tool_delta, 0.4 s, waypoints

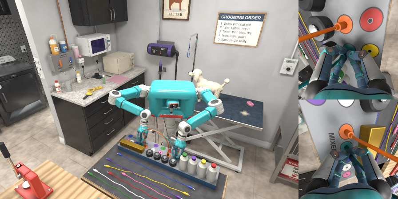R -69 934 1031, -17 93 -33, -93 -26 -25, 1, tips 0 -3 122, 10 0 123, 0 11 123, -6 0 122. L 184 946 893, -25 92 -31, -14 28 95, 3, tips 0 3 120, 15 0 121, 0 -13 122, -5 0 123. Base. Camera 1923, 0 48 88, 100 1 0

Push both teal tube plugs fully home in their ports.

R500500503500499500499t500520485i470500477m500469477r528500477 L496505515503499501497t500473474i459500462m500540460r540500452 B500500500
